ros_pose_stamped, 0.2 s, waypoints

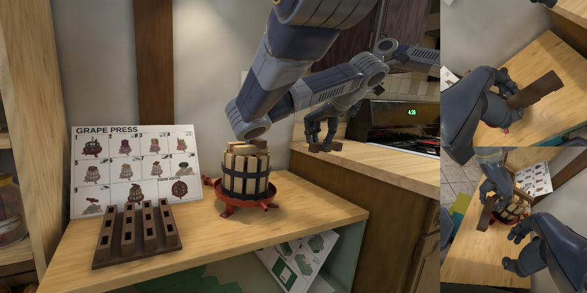R 387 -270 342, 0 0 -100, 26 97 0, 32, tips 15 23 124, 24 70 125, 6 70 125, -10 40 66, -21 39 60. L 342 -114 248, 1 -1 -100, -100 0 -1, 21, tips 15 -30 124, 24 -65 125, 6 -65 125, -10 -43 55, -22 -42 51. Base. Camera -131 421 383, 90 -38 -23, -38 -92 4
right_pose: {position: {x: 0.3871, y: -0.2699, z: 0.3420}, orientation: {x: -0.131, y: -0.991, z: -0.002, w: 0.002}}
right_gripper: {position: 0.0321}
right_thumb: {thumb_x: 0.0153, thumb_y: 0.0229, thumb_z: 0.1243}
right_index: {index_x: 0.0239, index_y: 0.0698, index_z: 0.1254}
right_middle: {middle_x: 0.0064, middle_y: 0.0702, middle_z: 0.1254}
right_ring: {ring_x: -0.0100, ring_y: 0.0399, ring_z: 0.0660}
right_little: {little_x: -0.0211, little_y: 0.0390, little_z: 0.0597}
left_pose: {position: {x: 0.3420, y: -0.1143, z: 0.2481}, orientation: {x: -0.706, y: 0.708, z: -0.006, w: 0.000}}
left_gripper: {position: 0.0207}
left_thumb: {thumb_x: 0.0154, thumb_y: -0.0296, thumb_z: 0.1239}
left_index: {index_x: 0.0237, index_y: -0.0653, index_z: 0.1248}
left_middle: {middle_x: 0.0060, middle_y: -0.0651, middle_z: 0.1250}
left_ring: {ring_x: -0.0098, ring_y: -0.0433, ring_z: 0.0554}
left_little: {little_x: -0.0220, little_y: -0.0421, little_z: 0.0506}
base: {forward: 0.0000, left: 0.0000, turn_left: 0.000}

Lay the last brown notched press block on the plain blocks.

right_pose: {position: {x: 0.3876, y: -0.2700, z: 0.3420}, orientation: {x: -0.131, y: -0.991, z: -0.002, w: 0.002}}
right_gripper: {position: 0.0318}
right_thumb: {thumb_x: 0.0145, thumb_y: 0.0226, thumb_z: 0.1243}
right_index: {index_x: 0.0238, index_y: 0.0690, index_z: 0.1254}
right_middle: {middle_x: 0.0064, middle_y: 0.0701, middle_z: 0.1253}
right_ring: {ring_x: -0.0100, ring_y: 0.0398, ring_z: 0.0660}
right_little: {little_x: -0.0208, little_y: 0.0391, little_z: 0.0598}
left_pose: {position: {x: 0.3442, y: -0.1105, z: 0.2713}, orientation: {x: -0.707, y: 0.707, z: 0.002, w: 0.000}}
left_gripper: {position: 0.0060}
left_thumb: {thumb_x: 0.0171, thumb_y: -0.0491, thumb_z: 0.1172}
left_index: {index_x: 0.0225, index_y: -0.0559, index_z: 0.1219}
left_middle: {middle_x: 0.0058, middle_y: -0.0558, middle_z: 0.1215}
left_ring: {ring_x: -0.0099, ring_y: -0.0428, ring_z: 0.0555}
left_little: {little_x: -0.0215, little_y: -0.0417, little_z: 0.0514}
base: {forward: -0.0005, left: -0.0008, turn_left: 0.000}
